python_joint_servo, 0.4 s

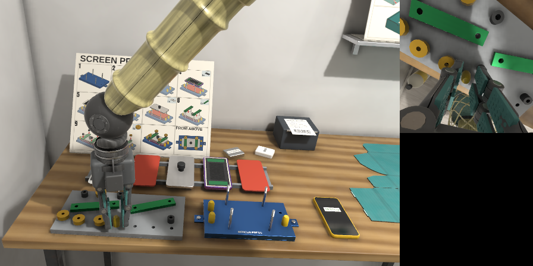R joints 127 -7 30 94 -31 -40 63, 726 102 44, -1 0 -100, -24 -97 0, 22. Torso joints 643. Base. Camera 172 249 533, 76 -47 -46, -49 -87 7
arm.servo_j([2.214, -0.126, 0.526, 1.637, -0.542, -0.705, 1.100])
arm.gripper.move(0.022)
torso.move(0.643)
base.move(0.000, 0.000, 0.000)

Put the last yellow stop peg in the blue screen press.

arm.servo_j([2.213, -0.126, 0.527, 1.634, -0.541, -0.707, 1.099])
arm.gripper.move(0.007)
